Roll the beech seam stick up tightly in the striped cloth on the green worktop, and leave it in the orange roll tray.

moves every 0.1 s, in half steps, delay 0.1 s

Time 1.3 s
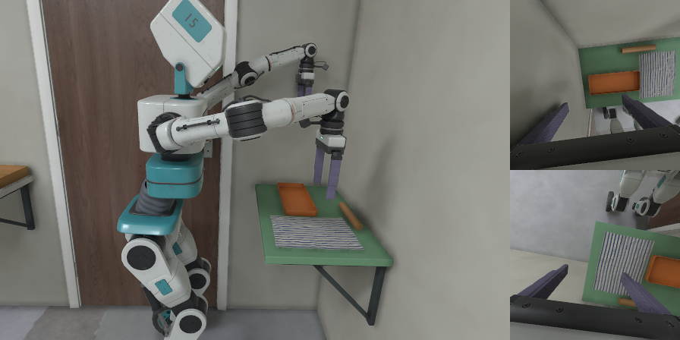C517 R557583474500600500492500600128e496526431 L558540615500600500508500400128e491501597

hold
B500500498
B500500492
B500500483
B500500474
R500500498 B500500467
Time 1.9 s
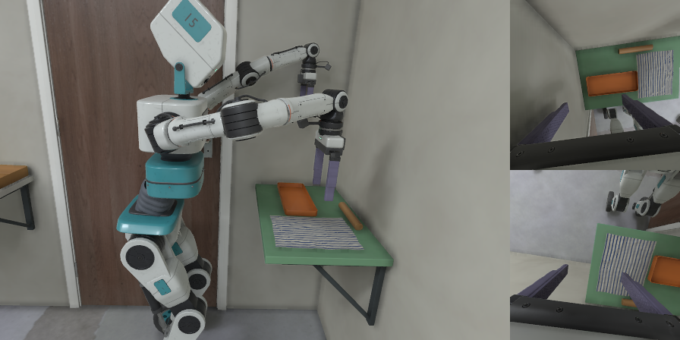C517 R554583467500600500497500600128e491526427 L561540609500600500503500400128e494501593

L502500498 B500500460
R498500498 B500500452
L500500498 B500500445
B500500439
L500498498 B500500434
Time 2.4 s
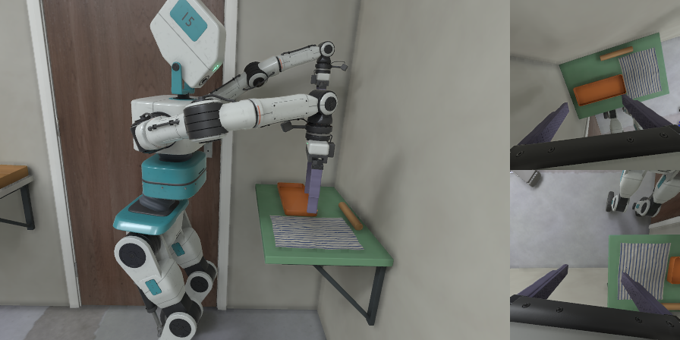C517 R538583443500600500516500599128e469526416 L573540580500600500484500401128e503502578

R500500498 B500500430
B500500426
L500500498 B500500422
B500500420
B500500419
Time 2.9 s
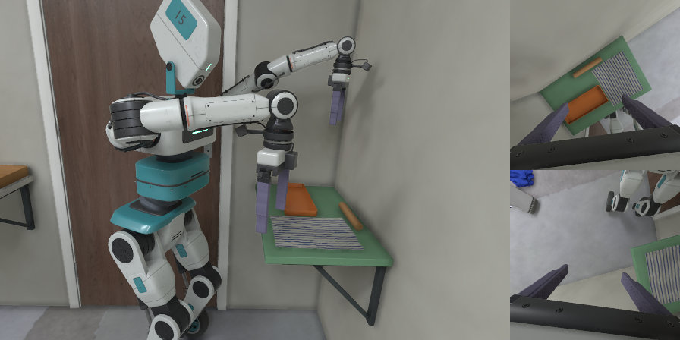C517 R507583413500600500544500590128e432526407 L579540535500600500456500410128e512502553

B500500418
B500500418
B500500420
B500500422
B500500424
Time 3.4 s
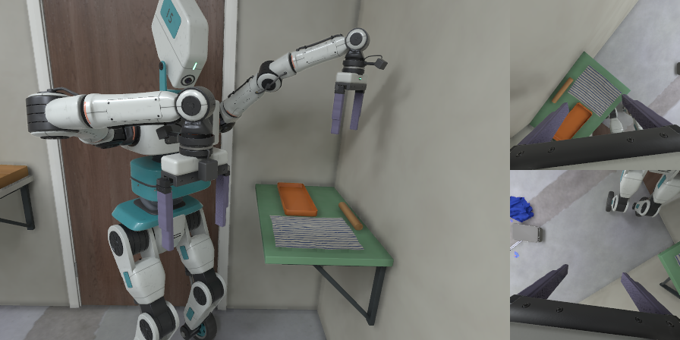C517 R465583392500600500569500572128e392526409 L571540487500600500431500428128e513502524

B500500428
B500500433
B500500438
L502500502 B500500444
B500500450
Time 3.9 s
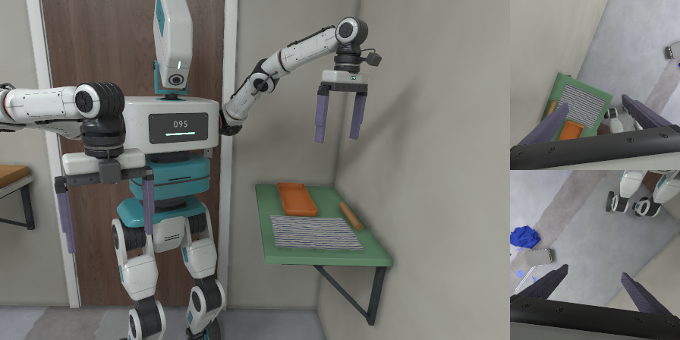C517 R428583386500600500585500553128e361526420 L554540451500600500415500447128e507502502

R502500502 B500500457
B500500465
B500500473
R502500500 L502500502 B500500481
B500500489
